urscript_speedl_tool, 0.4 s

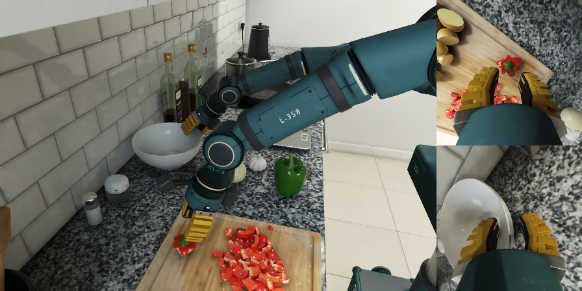R -83 469 911, -61 78 17, 66 38 65, 37. L -50 441 451, -34 94 3, -17 -9 98, 36. Camera 549, 0 50 86, 100 -1 0

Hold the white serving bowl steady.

speedl(in_tool([0.001, 0.000, 0.001, 0.00, 0.00, 0.00]), a=5) # right
rq_move(255) # right
speedl(in_tool([0.000, 0.000, 0.000, 0.00, 0.00, 0.00]), a=5) # left
rq_move(152) # left
